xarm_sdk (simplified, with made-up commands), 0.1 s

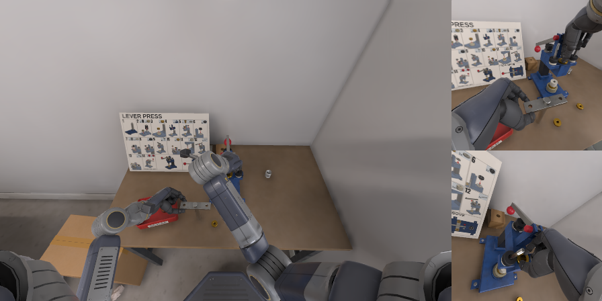R 486 -2 199, 7 -5 -100, 86 -51 9, 5, tips 15 33 125, 15 61 126, 7 44 74, -10 40 67, -21 40 59. L 379 161 139, 1 -63 -78, -100 1 -2, 12, tips 15 -28 124, 15 -63 126, 7 -45 63, -10 -43 56, -22 -42 51. Base. Head 0 49. Camera 111 3 751, 66 0 -75, 0 -100 0
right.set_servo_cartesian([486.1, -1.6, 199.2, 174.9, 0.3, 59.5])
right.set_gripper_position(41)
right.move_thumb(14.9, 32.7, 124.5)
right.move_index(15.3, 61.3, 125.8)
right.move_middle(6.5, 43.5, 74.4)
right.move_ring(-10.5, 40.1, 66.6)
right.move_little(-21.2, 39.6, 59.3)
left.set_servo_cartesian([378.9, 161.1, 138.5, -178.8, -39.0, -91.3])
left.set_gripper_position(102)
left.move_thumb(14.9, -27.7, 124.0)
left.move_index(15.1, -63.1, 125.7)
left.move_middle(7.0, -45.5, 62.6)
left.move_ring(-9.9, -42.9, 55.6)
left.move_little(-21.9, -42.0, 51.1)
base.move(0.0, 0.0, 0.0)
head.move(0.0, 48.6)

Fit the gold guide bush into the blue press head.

right.set_servo_cartesian([483.4, -6.5, 234.5, 175.2, -0.1, 60.5])
right.set_gripper_position(21)
right.move_thumb(14.8, 34.2, 124.5)
right.move_index(15.3, 59.5, 125.7)
right.move_middle(5.7, 43.8, 73.7)
right.move_ring(-10.4, 40.8, 67.7)
right.move_little(-20.8, 39.6, 59.2)
left.set_servo_cartesian([379.0, 160.9, 139.1, -178.8, -38.9, -91.3])
left.set_gripper_position(0)
left.move_thumb(16.7, -44.8, 119.0)
left.move_index(18.1, -45.1, 119.7)
left.move_middle(6.9, -45.5, 62.6)
left.move_ring(-9.9, -43.1, 55.2)
left.move_little(-21.5, -42.0, 51.3)
